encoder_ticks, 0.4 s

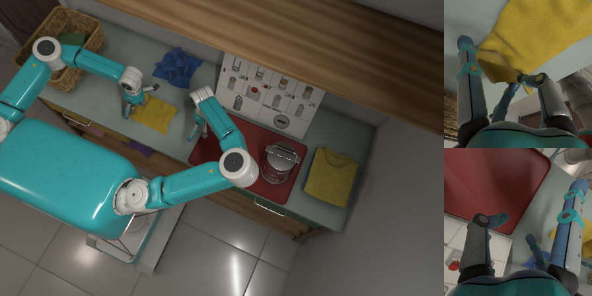R joints 108 80 -102 117 106 -74 -17, 411 -310 154, 1 0 -100, 34 94 0, 44, tips 0 -29 123, 92 0 112, 0 29 124, -93 0 111. L joints 97 22 -84 90 -85 89 -7, 411 16 87, 0 17 -99, -6 -98 -17, 0, tips 0 8 121, 85 0 118, 0 -4 118, -76 0 122. Torso joints 383. Base. Camera -44 -583 1330, 31 14 -94, 40 -92 0
3273,2960,887,3384,3260,1203,1853,44,0,-29,123,92,0,112,0,29,124,-93,0,111,3154,2302,1098,3075,1081,3063,1972,0,0,8,121,85,0,118,0,-4,118,-76,0,122,383,0,0,2048

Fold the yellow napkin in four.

3273,2960,888,3384,3260,1203,1853,44,0,-29,124,96,0,109,0,29,124,-95,0,109,3174,2222,1084,2988,1088,3094,1967,0,0,-14,104,86,0,117,0,23,95,-76,0,122,383,0,0,2048
